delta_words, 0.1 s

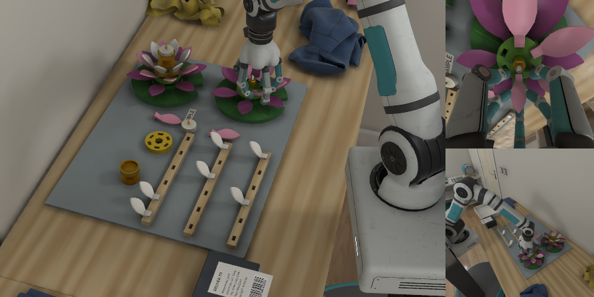R 123 1165 1377, 3 99 -12, 78 -9 -61, 53, tips 0 -40 147, 38 -13 147, 11 16 145, -25 35 147, -22 -7 146. Base. Camera 1246, 2 71 71, 100 -3 0

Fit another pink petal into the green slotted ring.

R right 0 open 3t500500500i500500500m505507500r497505500l495498500 B500500500
